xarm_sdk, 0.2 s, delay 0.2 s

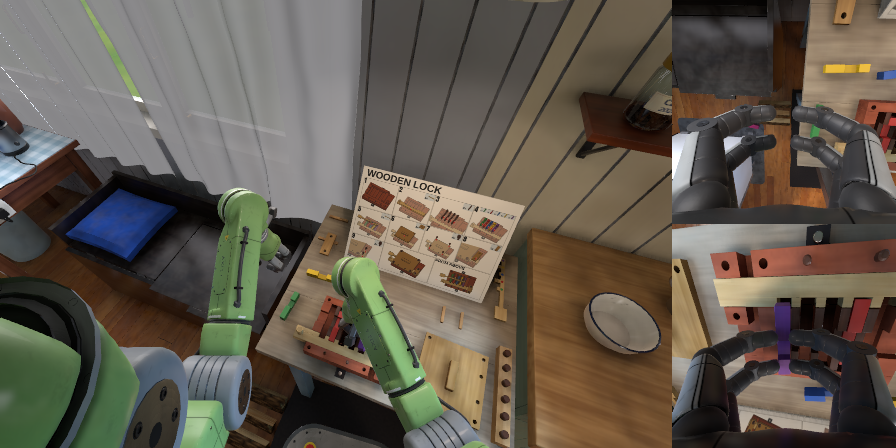R 397 11 871, -3 -17 -99, 12 98 -17, 10, tips 18 -13 130, 18 13 130, -18 13 130, -18 -13 130. L 487 299 960, 16 4 -99, -11 -99 -6, 15, tips 18 15 131, 18 -16 130, -18 -16 131, -18 16 131. Base. Camera 107 19 1657, 61 15 -78, 24 -97 0
right.set_servo_cartesian([397.0, 10.8, 871.3, -170.2, -0.2, 172.7])
right.set_gripper_position(65)
right.move_thumb(18.4, -12.9, 129.7)
right.move_index(18.4, 12.8, 129.6)
right.move_middle(-18.4, 12.7, 130.0)
right.move_ring(-18.4, -12.9, 130.1)
left.set_servo_cartesian([486.8, 298.6, 959.5, -176.4, -9.0, -7.1])
left.set_gripper_position(101)
left.move_thumb(18.4, 15.3, 130.7)
left.move_index(18.4, -15.7, 130.4)
left.move_middle(-18.4, -15.7, 130.8)
left.move_ring(-18.4, 15.6, 130.7)
base.move(0.0, 0.0, 0.0)

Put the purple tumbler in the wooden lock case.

right.set_servo_cartesian([395.6, 8.5, 865.8, -169.8, -0.1, 172.8])
right.set_gripper_position(0)
right.move_thumb(18.4, -8.4, 127.1)
right.move_index(18.4, 5.3, 125.6)
right.move_middle(-18.4, 4.3, 125.6)
right.move_ring(-18.4, -4.4, 125.6)
left.set_servo_cartesian([486.8, 298.9, 959.4, -176.4, -9.0, -7.1])
left.move_index(18.4, -15.8, 130.4)
left.move_middle(-18.4, -16.0, 130.7)
left.move_ring(-18.4, 15.9, 130.6)
